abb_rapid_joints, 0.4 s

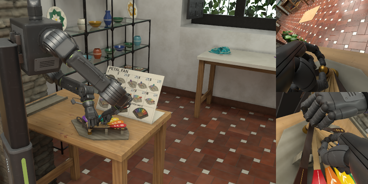R joints 37 42 -77 88 93 -61 -93, 343 -136 885, -1 1 -100, -56 83 1, 0, tips 27 66 79, 24 92 102, 4 34 54, -8 31 49, -19 32 45. L joints 22 14 -78 95 -136 54 147, 249 -110 890, 0 0 -100, 19 98 0, 3, tips 10 -27 91, 20 -48 92, 5 -38 62, -9 -35 55, -18 -33 49. Torso joints 930. Base. Camera -358 -1390 1639, 55 76 -36, 81 -58 2
T_ROB_R: MoveAbsJ [37.3,42.0,-77.5,88.0,92.7,-61.2,-92.9], vmax, fine, tool0;
T_ROB_R: g_MoveTo 0.0;
T_ROB_R: Set_thumb [27.3,65.7,79.4];
T_ROB_R: Set_index [24.1,92.4,101.7];
T_ROB_R: Set_middle [4.3,33.9,53.7];
T_ROB_R: Set_ring [-8.5,31.2,49.5];
T_ROB_R: Set_little [-18.7,31.8,45.5];
T_ROB_L: MoveAbsJ [22.5,14.4,-77.6,95.1,-136.0,54.0,147.1], vmax, fine, tool0;
T_ROB_L: g_MoveTo 2.8;
T_ROB_L: Set_thumb [9.8,-27.2,91.1];
T_ROB_L: Set_index [19.9,-47.5,91.7];
T_ROB_L: Set_middle [5.3,-37.8,61.7];
T_ROB_L: Set_ring [-8.5,-35.2,55.3];
T_ROB_L: Set_little [-18.1,-33.2,49.1];
Set_torso [929.6];
Set_base [0.0,0.0,0.0];

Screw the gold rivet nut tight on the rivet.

T_ROB_R: MoveAbsJ [37.3,41.9,-77.7,88.0,92.1,-60.9,-92.6], vmax, fine, tool0;
T_ROB_R: Set_thumb [28.0,65.1,79.6];
T_ROB_R: Set_index [24.0,89.2,103.1];
T_ROB_R: Set_middle [4.3,33.8,54.1];
T_ROB_R: Set_ring [-8.5,30.7,50.0];
T_ROB_R: Set_little [-18.5,31.8,45.4];
T_ROB_L: MoveAbsJ [22.5,14.3,-77.6,95.0,-136.0,54.0,147.0], vmax, fine, tool0;
T_ROB_L: g_MoveTo 6.7;
T_ROB_L: Set_thumb [6.2,-24.6,91.2];
T_ROB_L: Set_index [25.3,-50.3,91.7];
T_ROB_L: Set_ring [-8.6,-35.3,55.4];
T_ROB_L: Set_little [-17.9,-33.2,49.1];
Set_base [0.1,0.0,0.0];
